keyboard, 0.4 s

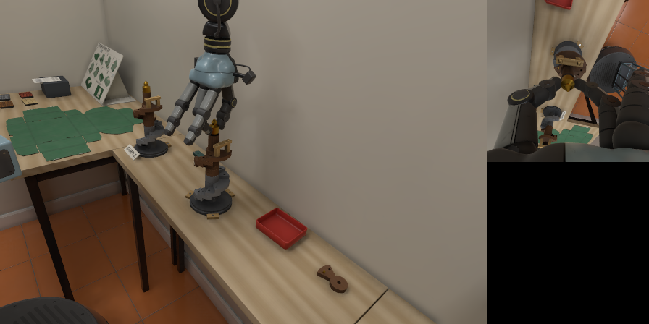R -48 300 700, 0 100 0, -59 0 -81, 21, tips 0 -23 176, 30 117 163, 0 21 178, -30 121 160. Camera 550, 4 50 86, 100 -9 0

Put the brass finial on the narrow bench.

> r1 q37 x15 index 0 -9 6 middle 0 -1 -1 ring 0 -9 6
